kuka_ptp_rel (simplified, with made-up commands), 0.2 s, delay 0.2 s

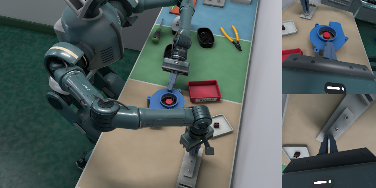R joints 103 33 -111 69 -75 81 -115, 575 -235 38, 0 0 -100, -53 -85 0, 8. L joints 81 50 -93 123 -81 23 -23, 387 -12 70, 11 -88 -46, -99 -13 -1, 0. Torso joints 259. Base. Camera 685 -856 1062, -30 58 -76, 90 44 -2

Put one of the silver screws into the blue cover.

R: PTP_REL {A1 0.73, A2 0.07, A3 0.33, A4 0.04, A5 0.25, A6 0.91, A7 0.00}
R: GRIP(0.1)
